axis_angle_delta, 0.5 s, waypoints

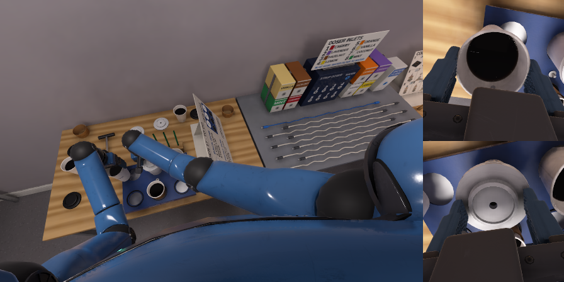R 512 180 148, 8 0 -100, 0 -100 0, 70. L 505 335 171, 15 -1 -99, 0 -100 1, 79. Base. Head -14 60. Camera 95 -16 954, 48 -12 -87, -25 -97 0

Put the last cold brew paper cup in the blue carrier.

right position: 2.6 -3.6 3.5; rotation: 0.69 -0.58 0.43 0.1; gripper: 3.0
left position: 0.3 -1.8 0.4; rotation: -0.95 -0.30 0.04 0.1; gripper: 7.7
base: 0.0 0.0 0.0
head: -0.3 0.1
